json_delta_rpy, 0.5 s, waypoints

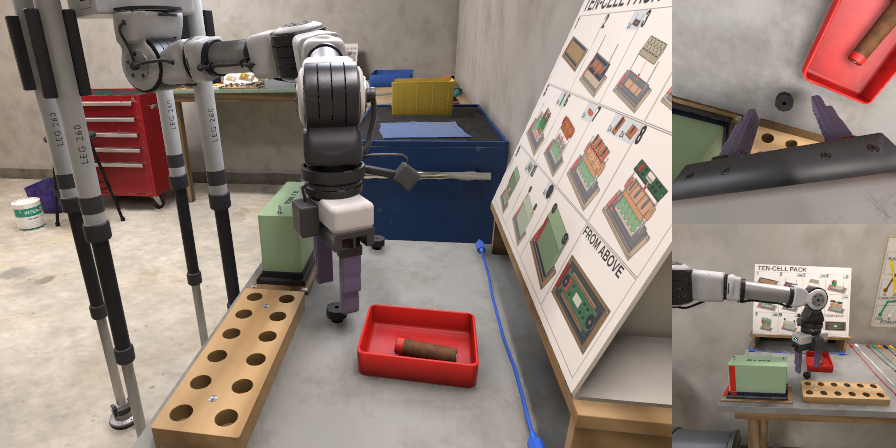R 884 -60 46, 0 0 -100, 95 -30 0, 68. Camera 1273 -373 327, -72 59 -37, 64 77 -3

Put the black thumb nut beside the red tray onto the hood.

{"arm": {"position": {"x": 0.0, "y": 0.0, "z": -29.3}, "rotation": {"roll": 0.0, "pitch": 0.0, "yaw": -0.1}, "grip": 0.33}}
